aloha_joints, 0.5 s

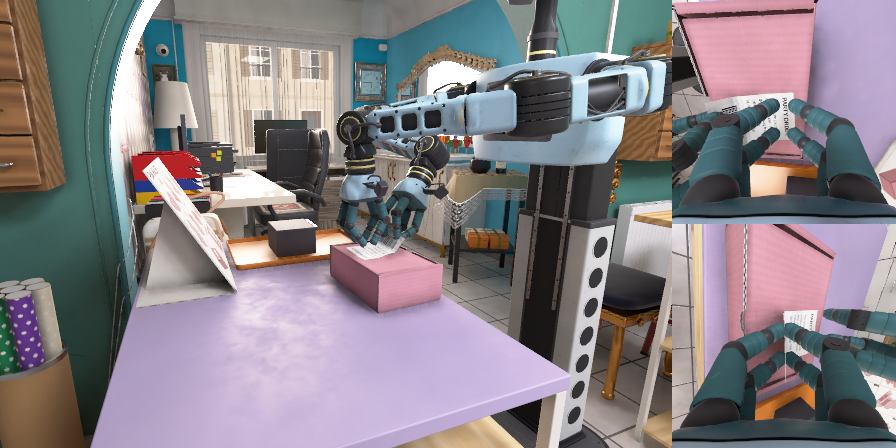R joints 79 32 -105 124 31 -72 95, 444 -18 909, 59 20 -78, 78 12 62, 0, tips 19 -5 130, 19 6 131, -19 7 130, -19 -4 130. L joints 82 5 -90 60 86 -87 -127, 528 1 917, -7 0 -100, 100 -3 -7, 8, tips 19 12 131, 19 -12 131, -19 -12 131, -19 12 131. Torso joints 721. Base. Camera 908 674 1130, -41 -88 -23, -90 43 -1
[1.426, 0.088, -1.576, 1.040, 1.507, -1.522, -2.215, 0.07, 0.019, 0.012, 0.131, 0.019, -0.012, 0.131, -0.019, -0.012, 0.131, -0.019, 0.012, 0.131, 1.382, 0.557, -1.840, 2.164, 0.533, -1.265, 1.661, 0.00, 0.019, -0.005, 0.130, 0.019, 0.006, 0.131, -0.019, 0.007, 0.130, -0.019, -0.004, 0.130, 0.721, 0.000, 0.000, 0.000]

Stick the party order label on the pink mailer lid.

[1.376, 0.014, -1.600, 0.961, 1.480, -1.475, -2.215, 0.07, 0.019, 0.012, 0.131, 0.019, -0.012, 0.131, -0.019, -0.012, 0.131, -0.019, 0.012, 0.131, 1.389, 0.562, -1.828, 2.138, 0.615, -1.223, 1.630, 0.00, 0.019, 0.007, 0.125, 0.019, -0.017, 0.117, -0.019, -0.015, 0.117, -0.019, 0.017, 0.118, 0.722, 0.000, 0.000, 0.000]
